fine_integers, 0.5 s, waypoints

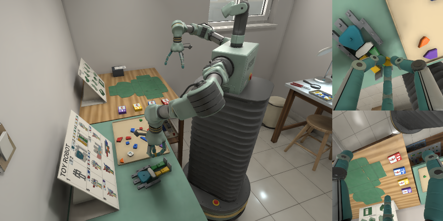R 441 -101 310, 0 0 -100, 0 100 0, 142, tips 0 -82 147, 71 41 147, -71 41 147. L 187 528 79, 5 1 -100, 83 -55 4, 13, tips 0 15 146, 13 -7 146, -12 -7 146. Base. Camera -230 1049 748, 47 -70 -54, -83 -55 -1
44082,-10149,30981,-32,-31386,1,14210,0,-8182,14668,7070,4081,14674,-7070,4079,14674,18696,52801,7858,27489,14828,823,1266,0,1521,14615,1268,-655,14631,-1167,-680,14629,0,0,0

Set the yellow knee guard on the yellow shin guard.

44090,-10127,30991,-31,-31384,21,14210,0,-8180,14669,7068,4079,14675,-7068,4078,14675,12439,55330,4760,29744,9350,875,0,0,1176,14495,757,-296,14349,-755,-471,14424,0,-3,-3
